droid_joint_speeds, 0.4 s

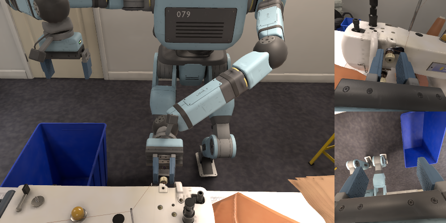R joints 104 60 -93 100 -82 97 -140, 586 -397 1121, 0 0 -100, 0 -100 0, 94. L joints 82 -11 -115 53 -3 -66 116, 808 -131 966, 100 0 0, 0 -100 0, 27. Torso joints 275. Camera 1215 -118 1467, -80 -1 -60, -2 100 0

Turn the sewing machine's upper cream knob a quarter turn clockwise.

[0.00, 0.00, 0.00, 0.00, 0.00, 0.00, 0.00, 0.00, 0.01, -0.02, -0.03, -0.04, 0.03, 0.03, 0.02, 1.00, -0.001]
